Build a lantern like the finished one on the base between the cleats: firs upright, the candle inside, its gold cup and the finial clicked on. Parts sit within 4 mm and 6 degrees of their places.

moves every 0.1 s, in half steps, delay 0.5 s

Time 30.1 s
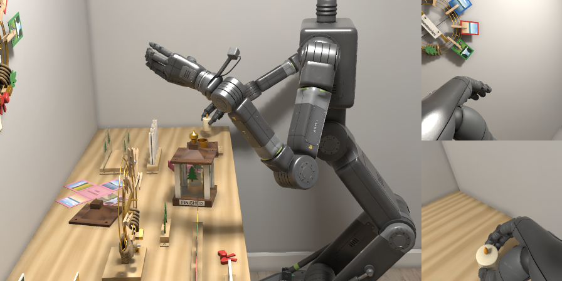C518 R495667820440571463448500585031t515522625i524569626m506569626r490541557l478541552e604600835 L476563632463482591584536541096t515512623i521394624m504394625r487393622l472396602e561643611

R494458448500500498500
R493460423
R492470409
R489478402498500498500e473550482
R489486402e466560475
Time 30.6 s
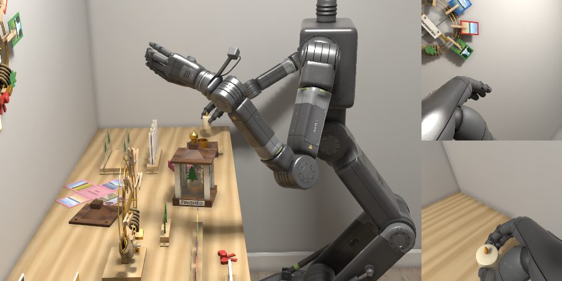C518 R495664818440571463448500585031t515523624i524569626m506569626r490543555l478542551e604598836 L476563632463482591584536541096t515512623i521394624m504394625r487393622l472396602e561643611

R489496404500500498500e466568469
R492504409
R493514425
R493522442
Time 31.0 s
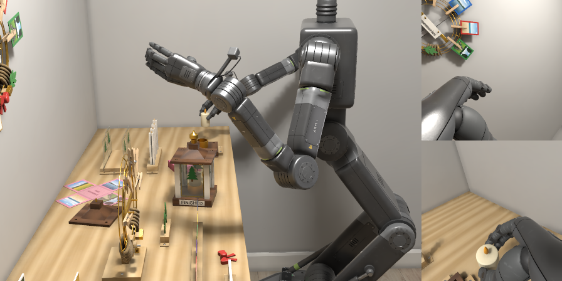C518 R494657804440571463448500585031t516523624i524569626m506569626r490543555l478542551e602601835 L476563632463482591584536541096t515512623i521394624m504394625r487393622l472396602e561643611

R495526464
R499522485
R501514496
hold
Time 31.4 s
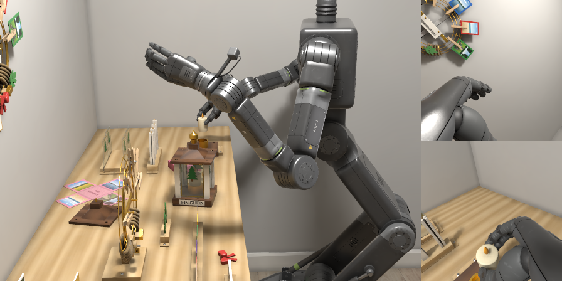C518 R492657781441572463448501585031t516523624i524569626m506569626r490543555l478542551e595616828 L476563631463482591584536541096t515512623i521394624m504394625r487393622l472396602e561643611

hold
hold
R500500500500500498500
hold
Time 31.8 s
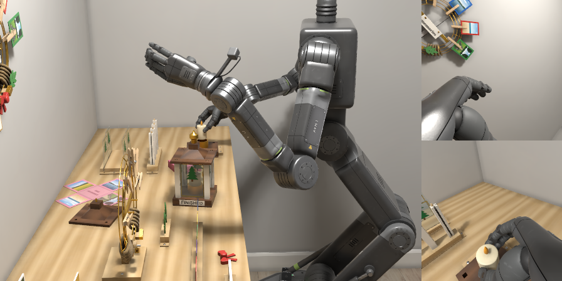C518 R491662774441572463448501585031t516523624i524569626m506569626r490543555l478542551e592624822 L476563631463482591584536541096t515512623i521394624m504394625r487393622l472396602e561643611

R500502500502500500500
R500506502
R500508502502500498500
R500508500
R498508500
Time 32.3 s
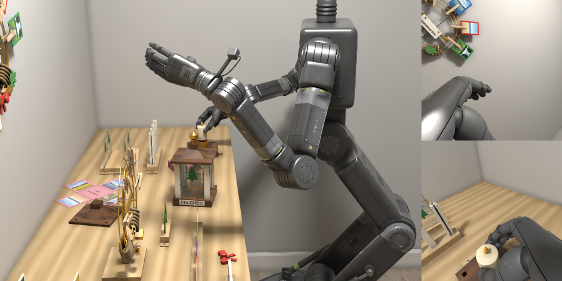C518 R491662774442572463448501585031t516523624i524569626m506569626r490543555l478542551e592624822 L476563631463482591584536541096t515512623i521394624m504394625r487393622l472396602e561643611

R500506500
R500502500
hold
hold
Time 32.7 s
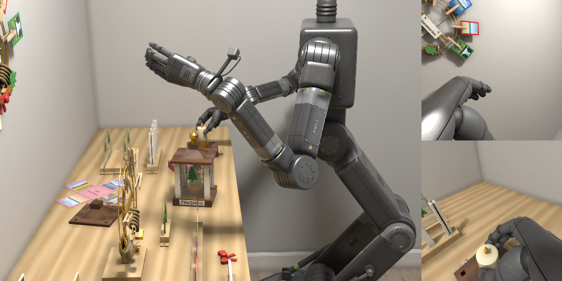C518 R491663775442573464448500585031t516523624i524569626m506569626r490543555l478542551e592625821 L476563631463482591584536541096t515512623i521394624m504394625r487393622l472396602e561643611

R498506500500500502500
R498514500e500500500
R500514500
R500510502t501514497i499493498m500493497
R500506500498500500500t500505499i500498499m500497499
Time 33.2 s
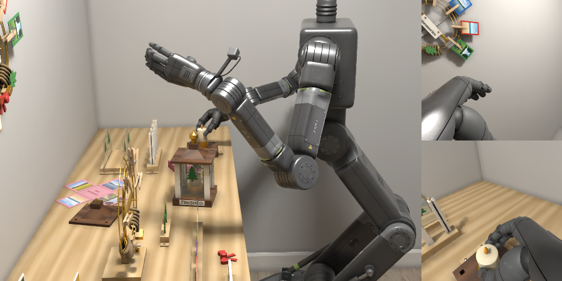C518 R491665775442573465448500585031t516523624i524569626m506569626r490543555l478542551e592626821 L476563631463482591584536541096t515512623i521394624m504394625r487393622l472396602e561643611

Rt500499500i500501500m500501500
Rt500499500i500501500m500501500
Rt500498500i500502500m500502500
Rt500498500i500502500m500502500
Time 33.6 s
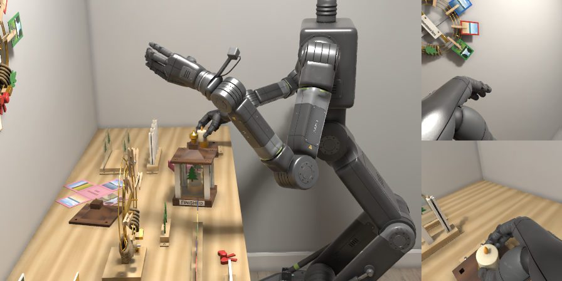C518 R491667774441573464448500585031t516523624i524569626m506569626r490543555l478542551e592626820 L476563631463482591584536541096t515512623i521394624m504394625r487393622l472396602e561643611

Rt500495500i500506500m500506500r500499501l500499501
Rt499494500i500508500m500507500r500499502
Rt499496500i500506500r500498506l501498505
Rt500499500r500499504l501499504
Rr500499507l501498504
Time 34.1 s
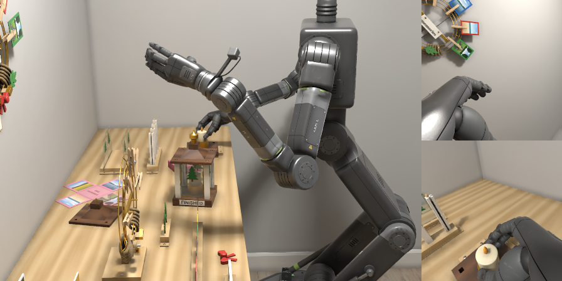C518 R491668774441573464448500585036t516520625i524571626m507572626r490543555l478542551e592626820 L476563631463482591584536541096t515512623i521394624m504394625r487393622l472396602e561643611

Rl500500504
Rr500499504l500500504
Rr500500502l500500502
hold
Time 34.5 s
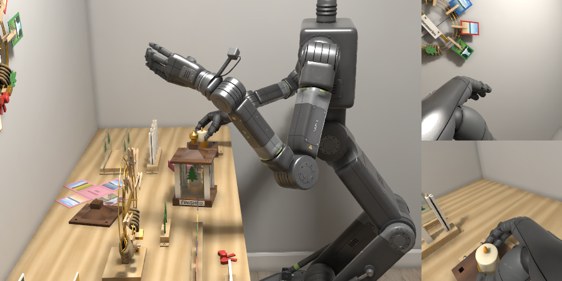C518 R491668774441573464448500585049t515515625i524579626m507578626r490541559l478540554e592626820 L476563631463482591584536541096t515512623i521394624m504394625r487393622l472396602e561643611

hold
hold
R500500502
hold
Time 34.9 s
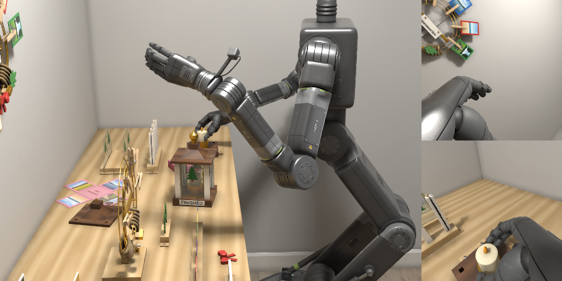C518 R491668774441572464448500585049t515515625i524579626m507579626r490540565l478539558e592626820 L476563631463482591584536541096t515512623i521394624m504394625r487393622l472396602e561643611

R500500502
R500500502
Rl500500501
hold
R500492500
R500480500
R498460500l501500500
R498440502
R482428498500506502500t500503500i500498500m500498500
R455424493499518504500t500508499i499496500m500495499r500500499l500500499e441516480
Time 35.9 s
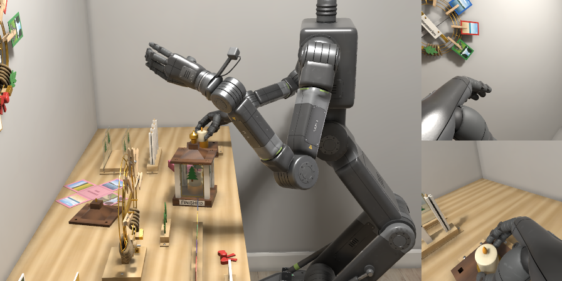C518 R491668775441573464448500585049t515515625i524579626m507579626r490541566l478539560e593626820 L476563631463482591584536541096t515512623i521394624m504394625r487393622l472396602e561643611

R429432486497526504500t500501500i500499500m500499500r500499500
R411444484497532504500t500505499i500496499m500496499
R405458483499536506500t499500500i500497500m500498500r500500501
R405470483498538508500t500503500i500498500e395522412
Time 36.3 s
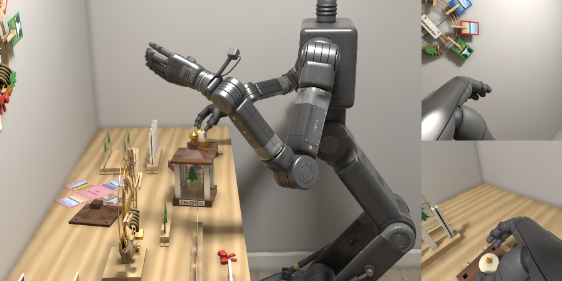C518 R491658775441572464448500586049t515515625i524579626m507579626r490541566l479539560e592624822 L476563631463482591584536541096t515512623i521394624m504394625r487393622l472396602e561643611

R412482482498536508500t500507499i500496500m500496499r500501498l500501499e406508418
R423496487501530506500t500502500m500497500r499500500l500500501e425502426
R443510491501522504500t500504500m500497500r500500499l501500500e450500443
R468520496499512504500t500498501m500499501r500500501l500500501
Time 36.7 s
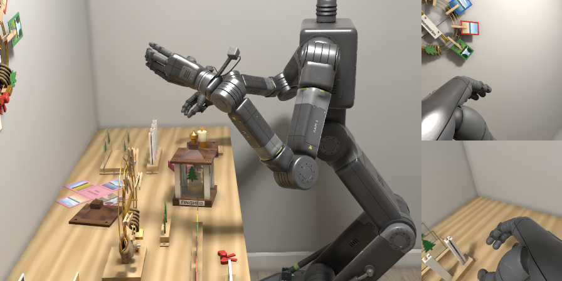C518 R474644772433570476467501594039t516520624i524575625m507575625r490540566l479539559e575630813 L476563631463482591584536541096t515512623i521394624m504394625r487393622l472396602e561643611

R488518500500506502500t500504500i500498500m500498500
R500510502t500498500i500500501m499500500
Ri500501500m500501500
Ri500501500m500501500
